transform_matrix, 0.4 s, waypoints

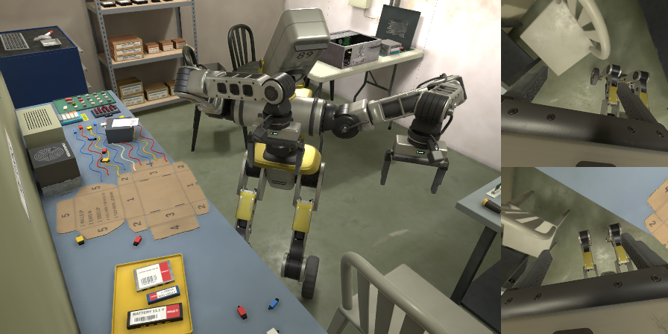R 398 64 290, 0 0 -100, 0 -100 0, 110. L 346 399 268, 0 0 -100, 0 -100 0, 110. Base. Camera 1177 222 815, -80 -23 -56, -28 96 1
right matrix: 1.000 0.000 0.000 0.398 0.000 -1.000 0.001 0.064 0.000 -0.001 -1.000 0.290; gripper: 0.110
left matrix: 1.000 0.001 -0.002 0.346 0.001 -1.000 0.001 0.399 -0.002 -0.001 -1.000 0.268; gripper: 0.110
base: 0.000 0.000 0.000

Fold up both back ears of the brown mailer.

right matrix: 1.000 0.000 0.000 0.398 0.000 -1.000 0.000 0.064 0.000 0.000 -1.000 0.290
left matrix: 1.000 0.001 0.000 0.345 0.001 -1.000 0.001 0.399 0.000 -0.001 -1.000 0.268
base: 0.001 -0.001 -0.254
